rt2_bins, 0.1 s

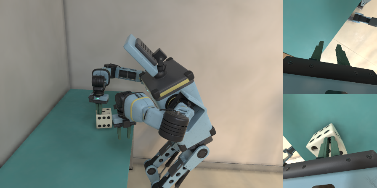R 472 -89 112, 0 1 -100, 93 -36 0, 7. L 367 256 145, 0 0 -100, -99 -11 0, 36. Base. Camera 527 1206 786, -22 -89 -39, -97 22 5

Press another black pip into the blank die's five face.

0 128 128 130 128 128 128 235 128 128 128 128 128 128 172 128 128 128
